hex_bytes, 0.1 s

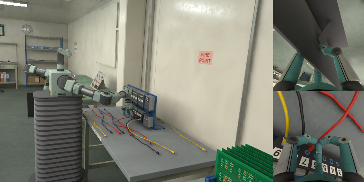R -26 607 1969, 14 99 8, -45 0 89, 4, tips 0 -12 133, 9 7 131, -6 5 133. L -1014 599 2602, -12 97 23, 42 25 -87, 0, tips 0 7 146, 5 -6 146, -4 -6 145. Base. Camera 650, 1 18 98, 100 -6 0

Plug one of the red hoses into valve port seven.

7E780680A8018027F5FFF800800800800800800800800800800800800800800800989800800800800800800800800800800800800
